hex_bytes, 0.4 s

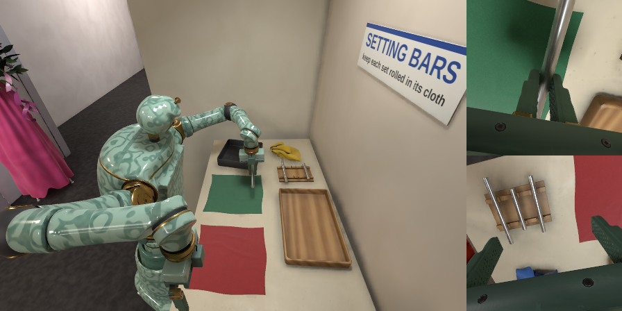R -132 538 277, 0 100 0, 5 0 100, 110. L 55 698 859, 4 100 0, 100 -4 -7, 14. Base. Camera 786, -3 57 82, 100 5 0

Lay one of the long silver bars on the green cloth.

8008008008008008000006794218638597F2816EB6800800800
